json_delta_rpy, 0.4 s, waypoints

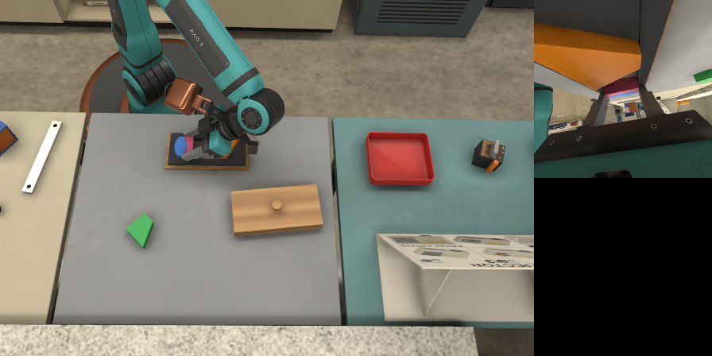R 442 174 34, 0 -75 -66, 100 0 0, 52. Camera 1022 325 1050, -44 3 -90, 0 100 3

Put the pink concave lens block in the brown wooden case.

{"arm": {"position": {"x": -0.1, "y": 0.2, "z": -2.0}, "rotation": {"roll": 0.0, "pitch": 0.1, "yaw": 0.0}, "grip": 0.59}}
